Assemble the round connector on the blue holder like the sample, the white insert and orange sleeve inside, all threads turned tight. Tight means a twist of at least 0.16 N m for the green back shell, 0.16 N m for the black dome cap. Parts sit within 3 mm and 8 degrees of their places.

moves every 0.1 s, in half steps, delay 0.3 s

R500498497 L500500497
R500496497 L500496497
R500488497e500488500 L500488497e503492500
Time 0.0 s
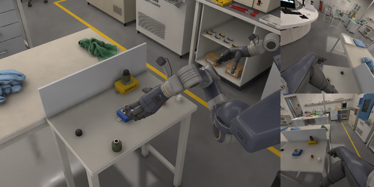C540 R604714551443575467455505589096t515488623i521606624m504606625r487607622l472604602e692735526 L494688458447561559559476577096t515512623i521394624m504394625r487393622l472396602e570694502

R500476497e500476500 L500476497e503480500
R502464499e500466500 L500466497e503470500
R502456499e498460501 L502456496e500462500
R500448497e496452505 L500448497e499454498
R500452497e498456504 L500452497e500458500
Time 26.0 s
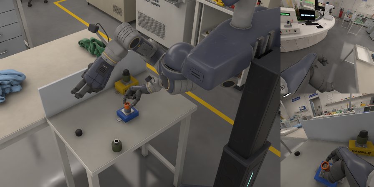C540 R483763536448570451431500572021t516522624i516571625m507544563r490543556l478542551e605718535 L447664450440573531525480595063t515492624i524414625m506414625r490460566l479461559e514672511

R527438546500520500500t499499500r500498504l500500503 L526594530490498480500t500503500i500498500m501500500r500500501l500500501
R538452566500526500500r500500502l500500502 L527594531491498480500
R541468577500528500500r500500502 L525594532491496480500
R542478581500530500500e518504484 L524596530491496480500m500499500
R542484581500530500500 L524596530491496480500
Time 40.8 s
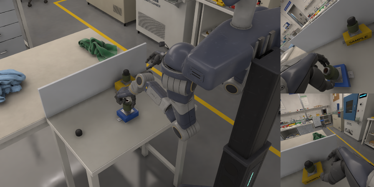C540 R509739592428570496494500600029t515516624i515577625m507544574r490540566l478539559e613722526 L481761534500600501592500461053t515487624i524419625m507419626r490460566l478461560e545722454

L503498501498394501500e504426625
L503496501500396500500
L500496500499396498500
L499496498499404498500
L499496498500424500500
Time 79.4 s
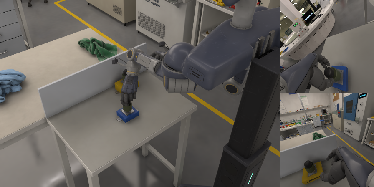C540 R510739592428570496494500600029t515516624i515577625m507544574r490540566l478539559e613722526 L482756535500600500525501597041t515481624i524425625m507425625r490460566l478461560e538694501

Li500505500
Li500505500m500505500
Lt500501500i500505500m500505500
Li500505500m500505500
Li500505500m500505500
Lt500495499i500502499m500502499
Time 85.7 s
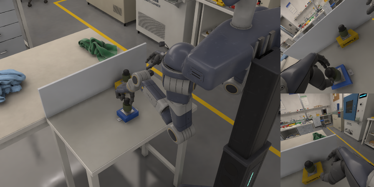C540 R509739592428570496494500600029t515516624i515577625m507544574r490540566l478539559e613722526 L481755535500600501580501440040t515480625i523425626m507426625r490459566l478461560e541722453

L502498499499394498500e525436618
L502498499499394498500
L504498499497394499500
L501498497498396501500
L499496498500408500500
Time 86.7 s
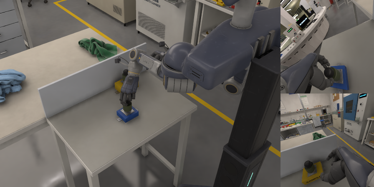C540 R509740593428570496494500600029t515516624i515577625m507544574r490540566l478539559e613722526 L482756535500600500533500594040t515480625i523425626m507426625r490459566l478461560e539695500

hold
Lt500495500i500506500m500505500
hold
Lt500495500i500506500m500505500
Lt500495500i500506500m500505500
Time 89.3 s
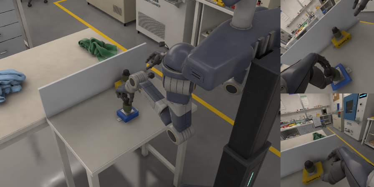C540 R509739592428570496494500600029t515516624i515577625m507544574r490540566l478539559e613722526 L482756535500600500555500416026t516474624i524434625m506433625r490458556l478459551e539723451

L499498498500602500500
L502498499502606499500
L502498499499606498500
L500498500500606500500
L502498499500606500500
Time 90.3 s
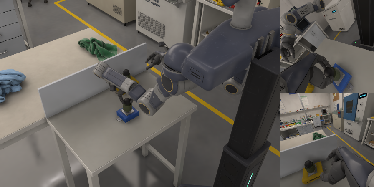C540 R509739592428570496494500600029t515516624i515577625m507544574r490540566l478539559e613722526 L482756535500600500402500481026t517474624i524434625m506433625r490458556l478459551e510710480

L501496497498530501500
hold
hold
hold
hold
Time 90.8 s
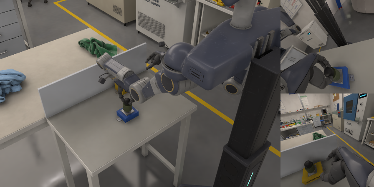C540 R509739593428570496494500600029t515516624i515577625m507544574r490540566l478539559e613722526 L482756535500600500406500535026t516474624i524434625m506433625r490457556l478459551e502700487

L504496499
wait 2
Lt500484496i499507498m500507498
Lt500495499i500502499m500502499
Lt500501500i500499500m500499500
L503496497500494500500t500502500i500498500m500498500
L503496497500476500500t500503500i500497500m500497500
L501498497500454500500t500503500i500495500m500496500
L501498497501426502500t499504500i500494500m500495500r500502503l501502502e530534476
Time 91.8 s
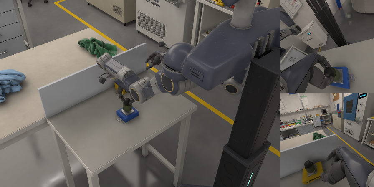C540 R509739592428570496494500600029t515516624i515577625m507544574r490540566l478539559e613722526 L482756535500600500406500534029t516476624i524433625m506431625r490457556l478459551e502700487

L501500497501406502500t499503500i499496500r500502506l501502505
L501500497500398500500t499501500r500501504l500501504
L501500497500396500500r500500503l500501503
L502500499500394500500r500500502l500500502
L502498499500394500500
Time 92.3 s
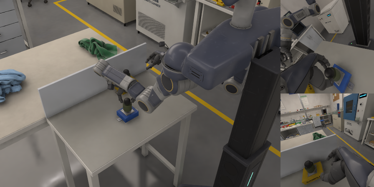C540 R509739592428570496494500600029t515516624i515577625m507544574r490540566l478539559e613722526 L482756535499600500404500472040t515481624i524426625m507426625r490459560l479461554e509708481

L501498497500396500500r500500502l501500502
L501498497502396499500r500500502
L502498499502400499500r500500502l500500502
L502498499500404500500r500500502l500500502e538514440
L500500500500404500500e534508460
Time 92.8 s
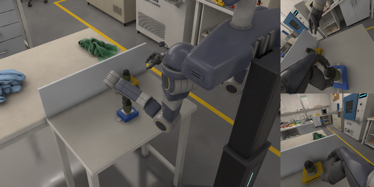C540 R509739592428570496494500600029t515516624i515577625m507544574r490540566l478539559e613722526 L482756535500600499473499404040t515481624i523426625m507425625r490459563l479461557e527720465

L501500502502404499500e534502481
L501498502500402500500e540494508
L503498501500398500500e545488536
L504502499500396500500
L506502498498394501500
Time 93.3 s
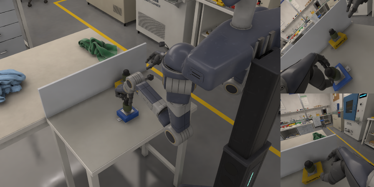C540 R509739592428570496494500600029t515516624i515577625m507544574r490540566l478539559e613722526 L481755535500600500561500420040t515481624i523426625m507425625r490459566l478461560e537723450

L504500499497394499500
L502500499499394498500e539444616
L501500497499394498500
L504498499497394499500
L502498499498394501500
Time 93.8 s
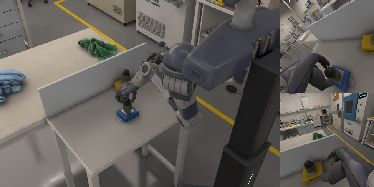C540 R509739592428570496494500600029t515516624i515577625m507544574r490540566l478539559e613722526 L481756535500600501600500507040t515481624i523426625m507425625r490459566l478461560e549717466

L499498498500394500500e449424598
L499496498500408500500
L499496498500432500500
L501498496500458500500
hold
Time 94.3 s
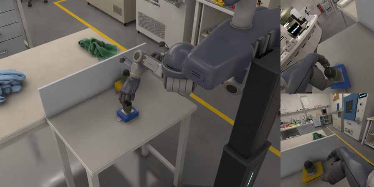C540 R510739593428570496494500600029t515516624i515577625m507544574r490540566l478539559e613722526 L482756535500600500548500588040t515481624i523426625m507425625r490459566l478461560e546699495

hold
L501498497502500499500
hold
Lt500499500m500501500
Lt500495500i500505500m500505500
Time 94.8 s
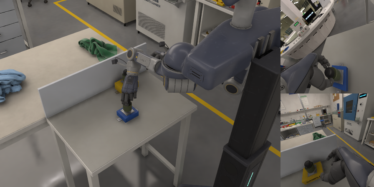C540 R510739592428570496494500600029t515516624i515577625m507544574r490540566l478539559e613722526 L482755535500600500524500597040t515481624i523426625m507425625r490459566l478461560e538693502

hold
Lt500495500m500505500
Lt500496500i500505500m500505500
Lt500501500m500505500
Lt500498500i500501500m500501500
Lt501483496i499506498m499507497r500500499l501500498
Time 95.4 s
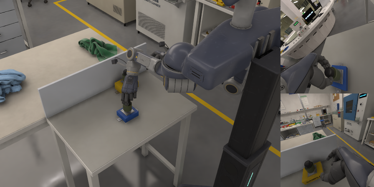C540 R509739592428570496494500600029t515516624i515577625m507544574r490540566l478539559e613722526 L482755535500600500524500597031t515476625i523431625m507431626r490459566l478461560e538693502

Lt503468489i498513496m499513494r500500497
Lt504462484i498517494m499517492l501500497
Li498518494r500500497
L501498496500514500500i498519493m500518492r500500497l501500497
L501498496500536500500t504464485
L501500496500562500500i497519494r500500497l500499498
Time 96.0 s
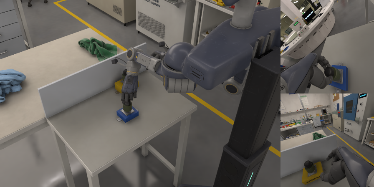C540 R509740593428570496494500600029t515516624i515577625m507544574r490540566l478539559e613722526 L482755535500600500524500597026t515473624i524432625m506433625r490459563l479461557e538693502

L499500496500586500500l500500498e557552440
L499500496500598500500
L499500496501602502500r500499497l500499498
L499500496501604502500
L497500497498604501500
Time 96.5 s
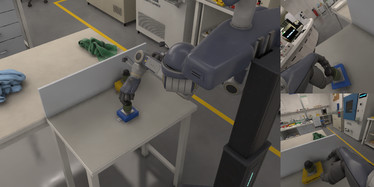C540 R510739592428570496494500600029t515516624i515577625m507544574r490540566l478539559e613722526 L482756535501600501571499571026t515473624i523432625m507433625r490459559l479461554e548701493

L497500497498602501500
L497500497500602500500r499499499l500499499
L497500499500602500500
L497500499500600500500
L496500499502598499500
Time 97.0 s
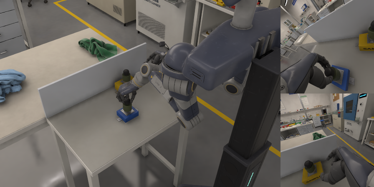C540 R510739592428570496494500600029t515516624i515577625m507544574r490540566l478539559e613722526 L482756535500600500598500480026t515473624i523433625m507433625r490459557l479460552e550718466

L497500499502596499500e460506485
L498500501502596499500e458502507
L498500501502596499500
L500500500500596500500
L500500500500598500500
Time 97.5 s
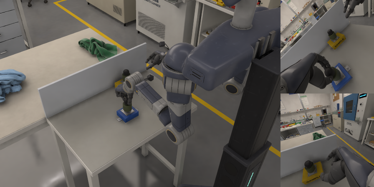C540 R509739592428570496494500600029t515516624i515577625m507544574r490540566l478539559e613722526 L482756535500600499541500409026t515473624i523433625m507433625r490458556l478459551e538723452

L501500502501602497500
L501500502501604497500
L501500502499604498500
L503500501500604500500
L502498499500600500500
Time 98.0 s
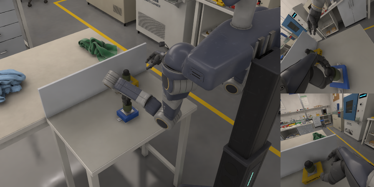C540 R509739592428570496494500600029t515516624i515577625m507544574r490540566l478539559e613722526 L481756535499600500451500413026t516474624i523433625m507434625r490458556l478459551e527719468

L502498499497590499500
L502498499497580499500
L501498497499566498500t499463484m499515494r500499500
L501498496500554500500
L500498494500544500500t495463483
